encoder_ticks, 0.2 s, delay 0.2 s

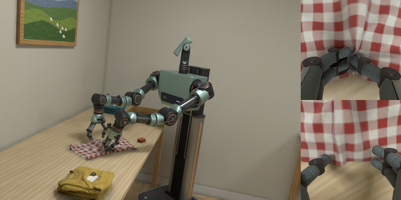R joints 59 -15 39 -4 -99 12, 664 -77 45, -1 6 -100, 100 0 -1, 69, tips 0 -44 146, 12 42 147, -12 42 147. L joints 54 -8 43 19 -94 8, 662 63 20, 0 -41 -91, -100 0 0, 0, tips 0 6 142, 12 -7 145, -12 -7 144. Torso joints 641. Base. Camera 1546 1366 646, -65 -73 -19, -76 64 12
2723,1882,2496,2000,923,2184,69,0,-44,146,12,42,147,-12,42,147,2659,1958,2539,2268,977,2144,0,0,6,142,12,-7,145,-12,-7,144,641,0,0,2048

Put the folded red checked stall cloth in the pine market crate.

2742,1868,2442,1981,953,2198,70,0,-44,146,12,43,147,-12,43,147,2659,1958,2538,2268,978,2144,0,0,-11,132,12,8,138,-12,6,138,641,0,0,2048
